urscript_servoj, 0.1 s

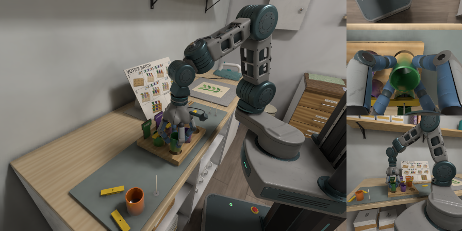R joints 52 -87 14 114 0 52 10, 444 68 102, 0 0 -100, 90 43 0, 46, tips 0 -32 157, 33 0 157, 0 33 158, -32 0 157. Torso joints 571. Camera 357 580 520, 17 -84 -52, -97 -23 5
servoj([0.9109, -1.5268, 0.2357, 1.9906, 0.0002, 0.9151, 0.1675])
rq_move(183)
set_thumb([0.000, -0.032, 0.157])
set_index([0.033, 0.000, 0.157])
set_middle([0.000, 0.033, 0.158])
set_ring([-0.032, 0.000, 0.157])
set_torso([0.571])

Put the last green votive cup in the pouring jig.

servoj([0.9155, -1.5335, 0.2554, 2.0132, 0.0056, 0.8637, 0.1659])
rq_move(206)
set_thumb([0.000, -0.023, 0.154])
set_index([0.018, 0.001, 0.151])
set_middle([-0.001, 0.016, 0.151])
set_ring([-0.015, 0.001, 0.151])
